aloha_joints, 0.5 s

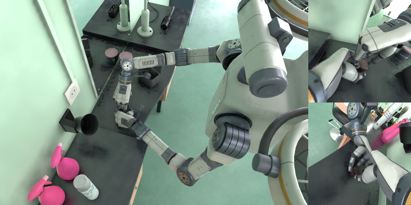R joints 49 19 -50 61 80 -74 -72, 478 -49 46, 1 -1 -100, -7 100 -1, 17, tips 11 24 125, 19 69 125, 6 43 70, -10 40 63, -22 40 57. L joints 9 9 -31 82 25 -24 52, 481 -44 19, 17 -79 -59, -98 -21 0, 30, tips 16 -23 125, 24 -68 125, 7 -68 125, -10 -43 56, -22 -42 51. Torso joints 591. Camera 228 479 973, 11 -54 -84, -96 -28 5
[0.150, 0.160, -0.544, 1.437, 0.433, -0.414, 0.910, 0.31, 0.016, -0.023, 0.125, 0.024, -0.068, 0.125, 0.007, -0.068, 0.125, -0.010, -0.043, 0.056, -0.022, -0.042, 0.051, 0.848, 0.337, -0.874, 1.062, 1.393, -1.299, -1.249, 0.17, 0.011, 0.024, 0.125, 0.019, 0.069, 0.125, 0.006, 0.043, 0.070, -0.010, 0.040, 0.063, -0.022, 0.040, 0.057, 0.591]

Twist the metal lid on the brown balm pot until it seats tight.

[0.151, 0.159, -0.543, 1.435, 0.433, -0.414, 0.910, 0.16, 0.017, -0.035, 0.122, 0.023, -0.064, 0.124, 0.006, -0.065, 0.124, -0.010, -0.042, 0.056, -0.021, -0.041, 0.051, 0.848, 0.338, -0.874, 1.064, 1.392, -1.298, -1.248, 0.26, 0.013, 0.019, 0.124, 0.016, 0.075, 0.125, 0.006, 0.043, 0.071, -0.010, 0.040, 0.063, -0.021, 0.040, 0.057, 0.591]
